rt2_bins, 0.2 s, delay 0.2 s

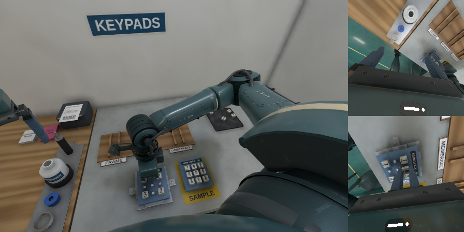R 336 -148 62, 0 0 -100, 90 -43 0, 17. L 452 95 273, 0 0 -100, 0 -100 0, 110. Base. Head -39 42. Camera 95 -52 540, 58 -46 -67, -62 -78 0

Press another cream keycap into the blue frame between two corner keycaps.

0 127 127 122 128 128 128 235 128 128 128 128 128 128 0 128 128 128 128 128
